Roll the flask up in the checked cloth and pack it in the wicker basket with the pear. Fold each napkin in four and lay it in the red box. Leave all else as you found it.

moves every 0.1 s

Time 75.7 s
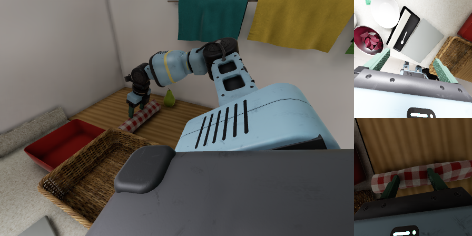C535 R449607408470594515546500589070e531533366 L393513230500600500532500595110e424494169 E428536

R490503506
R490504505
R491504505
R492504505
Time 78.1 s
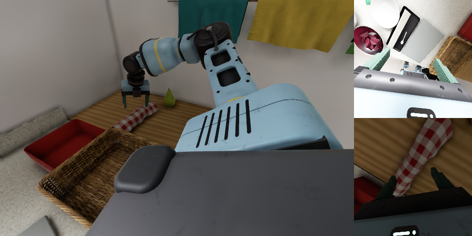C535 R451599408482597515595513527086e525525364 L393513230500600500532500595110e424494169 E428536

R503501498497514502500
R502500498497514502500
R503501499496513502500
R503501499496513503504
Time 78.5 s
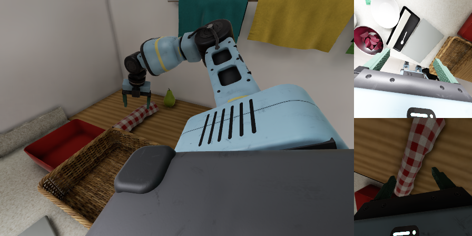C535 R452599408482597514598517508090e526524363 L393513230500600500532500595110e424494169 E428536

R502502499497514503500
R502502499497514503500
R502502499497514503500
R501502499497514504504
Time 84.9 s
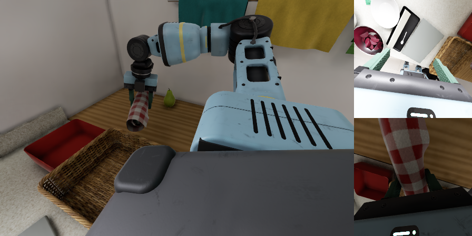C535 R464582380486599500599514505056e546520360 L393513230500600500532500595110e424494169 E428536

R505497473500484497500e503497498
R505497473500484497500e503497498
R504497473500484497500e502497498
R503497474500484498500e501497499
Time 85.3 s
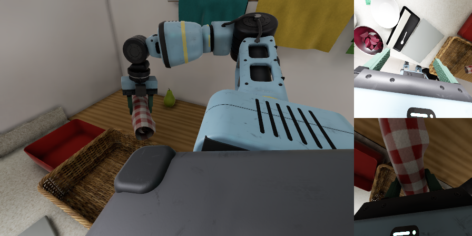C535 R466581368491600498595509529056e547519359 L393513230500600500532500595110e424494169 E428536

R504499474500485498500
R503499474501485498500
R503501472501484497500
R502500470502484497500
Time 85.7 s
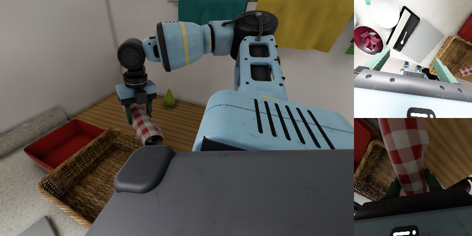C535 R467582356495600497586505551056e546518359 L393513230500600500532500595110e424494169 E428536

R502501469502483497500
R502502468502483497500
R502503468502483498500
R501503469502483498500
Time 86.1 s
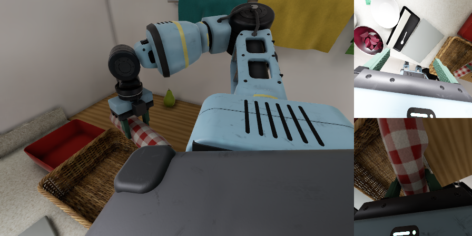C535 R468584342500600501570500572056e542514358 L393513230500600500532500595110e424494169 E428536

R501504472502484498500
R501504475502487498500
R500505479502489498500
R500506484502491498500
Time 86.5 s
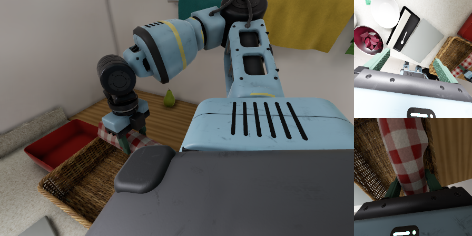C535 R468586331503600505553495585056e535508356 L393513230500600500532500595110e424494169 E428536

R501507491501494499500
R501508496500497500500
R501512498500498500500
R501517498501499500500
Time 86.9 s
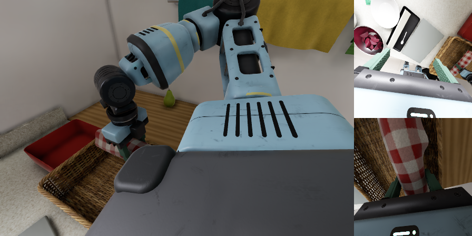C535 R468591328503600506547493588056e531508356 L393513230500600500532500595110e424494169 E428536

R501521498501499500500
R501523498
R501526499500499500500
R501527499
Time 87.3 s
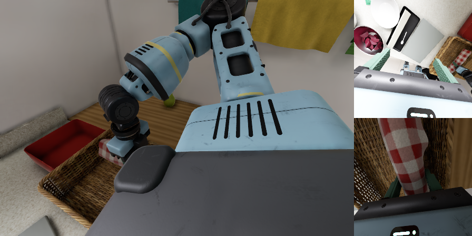C535 R469600328504600507546492588056e526510357 L393513230500600500532500595110e424494169 E428536

R500523499
R500518500
R500512500501500500500
R500507500
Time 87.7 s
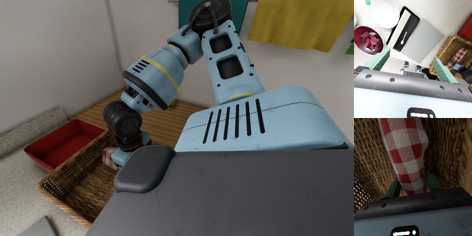C535 R469610328504600507546492588056e520512358 L393513230500600500532500595110e424494169 E428536

R500503499
R500500500
hold
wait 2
R500502500
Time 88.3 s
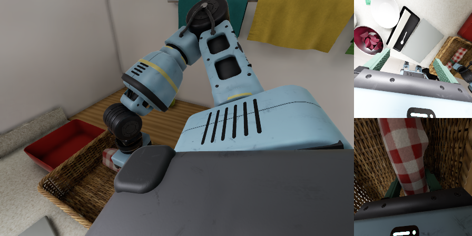C535 R469611328504600508546491588056e519512358 L393513230500600500532500595110e424494169 E428536

R500505500
R500508499
R500510499
R500509500
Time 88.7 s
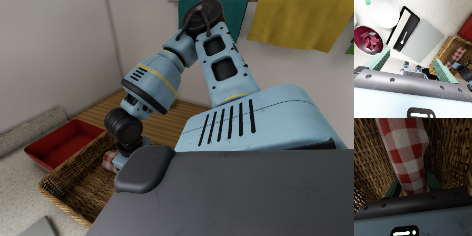C535 R469615327504600508546491588056e517514359 L393513230500600500532500595110e424494169 E428536

R500507500
R500505500
R500503500
hold
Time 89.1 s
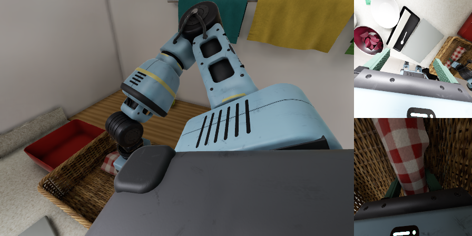C535 R468617328504600508546491588056e515515359 L393513230500600500532500595110e424494169 E428536

hold
R500501499499500500508
R500501499499500500510
R500500500500500500506
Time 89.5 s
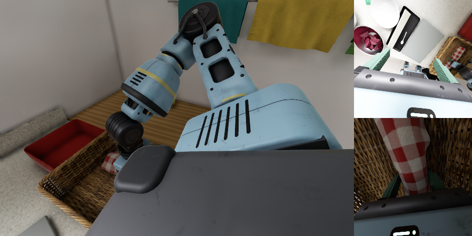C535 R469617327504600507546492589066e516515359 L393513230500600500532500595110e424494169 E428536

R500499500500500500508
hold
hold
hold
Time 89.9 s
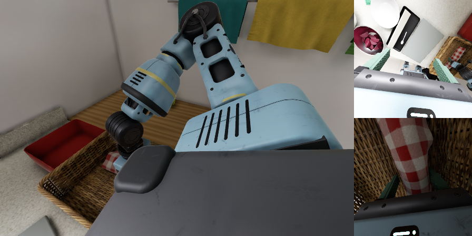C535 R469617327504600507546492589074e516515359 L393513230500600500532500595110e424494169 E428536

hold
R500498500
R500495500
R500491499
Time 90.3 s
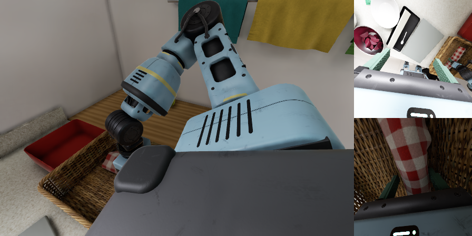C535 R469616327504600507546492589074e516514359 L393513230500600500532500595110e424494169 E428536

R500487498500500500503
R500482499
R500480499
R500478500
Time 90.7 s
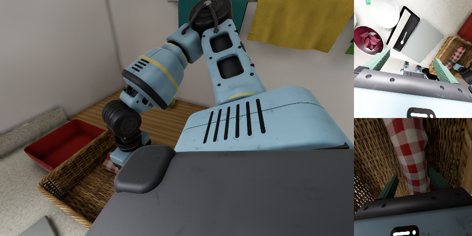C535 R469608327503600507546492589077e520512358 L393513230500600500532500595110e424494169 E428536

R499477500500500499503
R499477500500500500500
R500477502
R501476503500501501500
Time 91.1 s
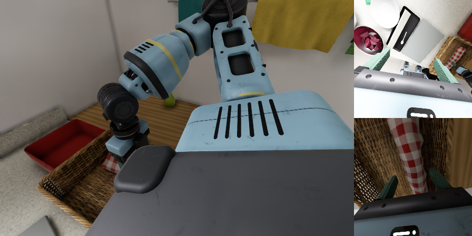C535 R469597327503600507546492588080e527509357 L393513230500600500532500595110e424494169 E428536

R501475505499502502504
R501474506
R501476506500501502500
R500482505500501502500
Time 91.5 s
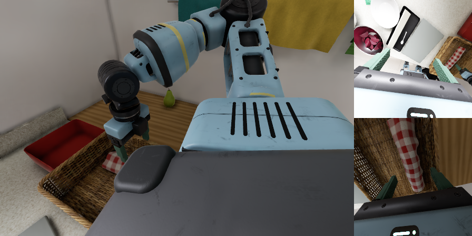C535 R469587329500600506548494588084e536509356 L393513230500600500532500595110e424494169 E428536

R500489503
R500495502500501500500
hold
R500500500
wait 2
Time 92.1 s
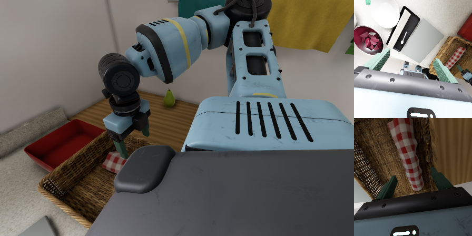C535 R469584330499600506549495587084e538509356 L393513230500600500532500595110e424494169 E428536

R502500505500501501500
R503500513501503502503
R506500523502505503500
R508500532502506504504
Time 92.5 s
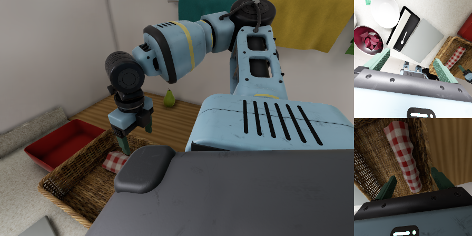C535 R470584334498600507552495585087e543513357 L393513230500600500532500595110e424494169 E428536

R509500536503507505500
R509500538503508506500e529509494
R509500538503508505500
R509499538504508505503
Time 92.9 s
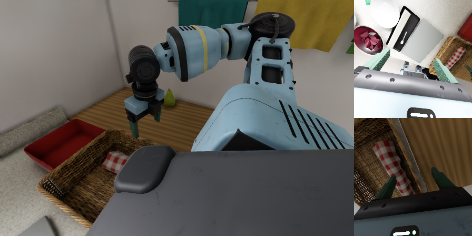C535 R475584352490599512562497578089e556518356 L393513230500600500532500595110e424494169 E428536

R509499538504508505500
R509500539503508505500
R508500539503507505500
R508499538503507505503
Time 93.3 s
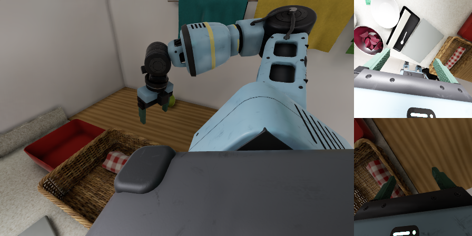C535 R478584367485597517570498571092e563515351 L393513230500600500532500595110e424494169 E428536

R508499537503508504500
R507500537504508504500
R507501538504507505500
R507501538504507505500
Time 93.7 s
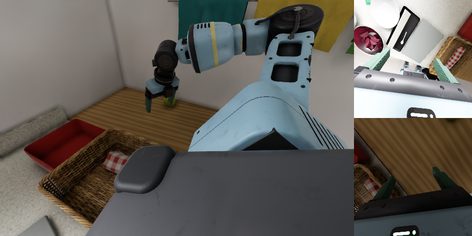C535 R482584386480595525579501562095e565515350 L393513230500600500532500595110e424494169 E428536

R507503537504508504500
R507506537504508503500
R506509538504507503500
R506510538505507503500
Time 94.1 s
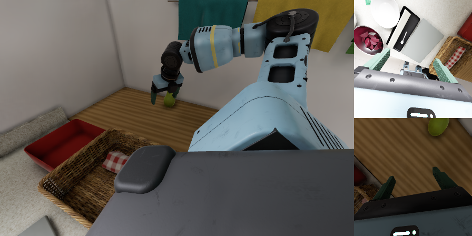C535 R485586401478592532585502553095e564518351 L393513230500600500532500595110e424494169 E428536

R506511538506507503500
R506513537506507503503
R506514537506507502500
R506515537506507502500
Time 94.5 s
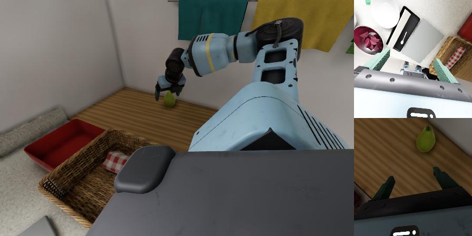C535 R488591417478588541590502544097e562522355 L393513230500600500532500595110e424494169 E428536

R505516537506507502500
R504515535506507502500
R504513529505506501500
R503511523504504501500
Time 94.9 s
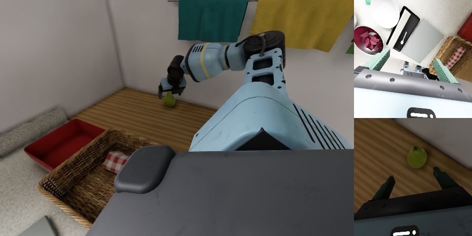C535 R490598433480584551594501534098e557529359 L393513230500600500532500595110e424494169 E428536

R502507515503503501500
R501504509502502500500
R500502504
hold
